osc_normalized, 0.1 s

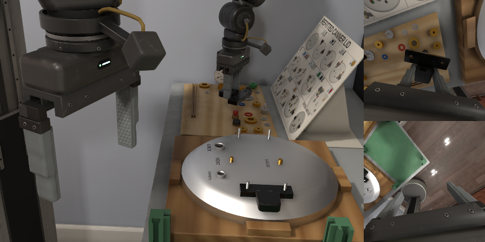R 502 -329 335, 0 0 -100, 0 -100 0, 110. L 322 451 110, 0 0 -100, -3 -100 0, 42. Base. Camera 777 -625 567, -45 78 -43, 86 50 2

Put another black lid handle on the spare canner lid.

[0.000, 0.000, 0.000, 0.000, 0.000, 0.000, -1.00, 0.113, -0.120, 0.058, -0.002, -0.004, -0.258, 0.41, 0.000, 0.000, 0.000]
